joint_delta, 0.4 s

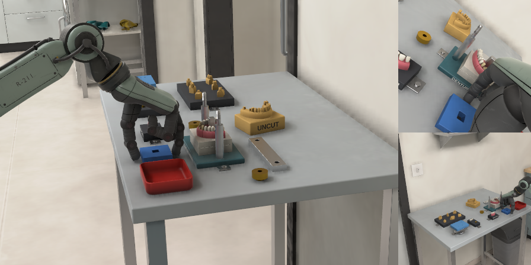R joints -6 10 104 -9 -78 14, 635 41 20, 0 0 -100, 99 -16 0, 41, tips 19 16 149, 20 97 150, 8 54 76, -14 51 68. Torso joints 677. Camera 297 -1141 495, 32 88 -34, 93 -36 -4

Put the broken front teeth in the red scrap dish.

R500502507500491498506t500496500i500504500m500498513r501498511
